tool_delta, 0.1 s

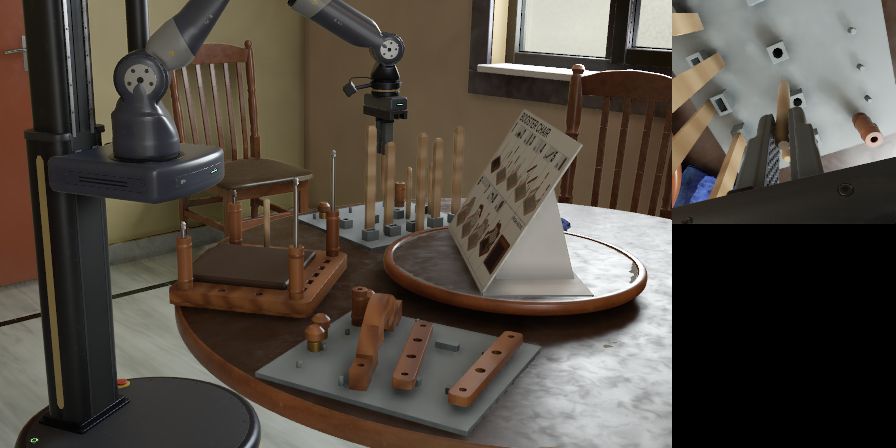R 112 357 1906, 0 100 0, -51 0 86, 11. Base. Camera 535, 0 27 96, 100 -1 0

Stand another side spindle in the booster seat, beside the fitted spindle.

R500500447500500500489 B500500500
